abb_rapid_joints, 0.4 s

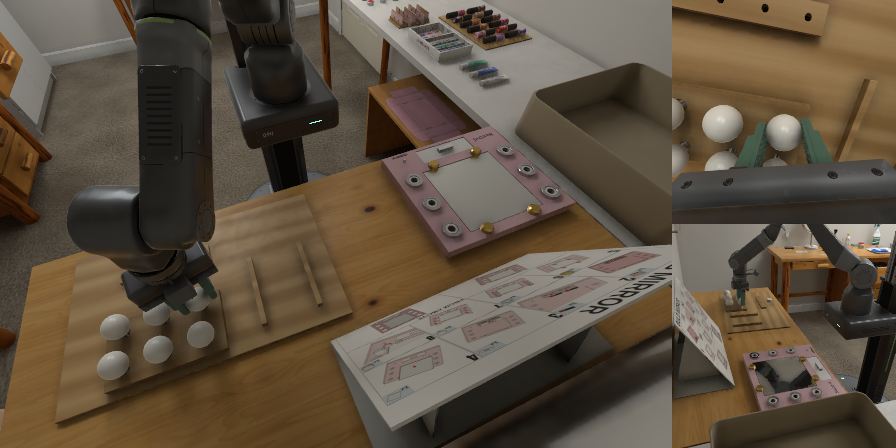R joints 23 57 72 0 51 -37, 569 -292 51, 0 0 -100, -24 97 0, 38. Torso joints 464. Base. Camera 858 -136 553, -56 19 -81, 36 93 -3
MoveAbsJ [23.4,56.9,72.1,-0.1,50.9,-37.3], vmax, fine, tool0;
g_MoveTo 38.1;
Set_torso [464.0];
Set_base [0.0,0.0,0.0];

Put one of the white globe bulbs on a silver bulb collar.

MoveAbsJ [23.3,55.5,72.2,-0.1,52.3,-37.3], vmax, fine, tool0;
g_MoveTo 32.5;
Set_base [0.1,0.1,0.0];
